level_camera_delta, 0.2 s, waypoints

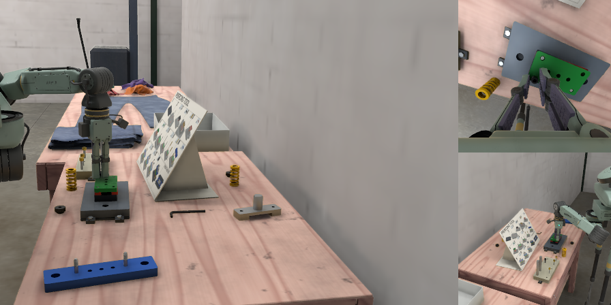R -344 412 1345, 0 100 0, 54 0 -84, 18. Base. Camera 497, 1 25 97, 100 -4 0

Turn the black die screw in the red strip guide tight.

R500500500500442500500 B500500500
